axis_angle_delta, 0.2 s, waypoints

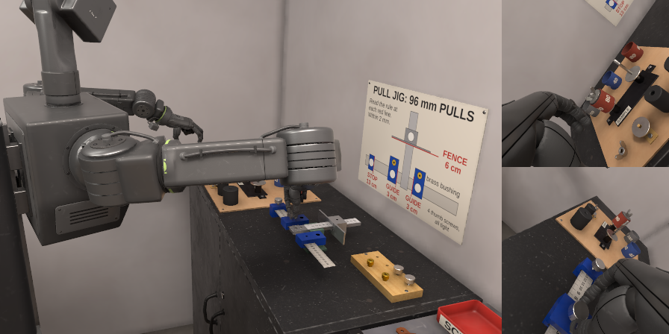R 559 -96 83, 0 -1 -100, 30 95 0, 7, tips 10 26 105, 13 55 106, 6 37 59, -8 34 53, -18 34 47. L 513 379 160, 32 12 -94, -90 36 -26, 53, tips 12 -6 104, 20 -72 105, 5 -72 106, -8 -34 56, -18 -33 50. Base. Camera -132 -866 561, 55 77 -33, 81 -58 2

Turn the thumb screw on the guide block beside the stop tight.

right position: 0.0 0.0 0.1; rotation: 0.47 0.43 -0.77 0.7; gripper: 1.5; thumb: 0.1 -0.4 0.0; index: 0.0 0.6 0.0; middle: 0.0 0.0 -0.1; ring: 0.0 0.0 0.0; little: 0.0 0.0 -0.1
left position: 0.0 -0.1 0.0; gripper: 5.4; thumb: 0.0 0.1 0.0; index: 0.0 0.0 0.0; middle: 0.0 0.0 0.0; little: 0.0 0.0 -0.1
base: 0.0 0.0 0.0
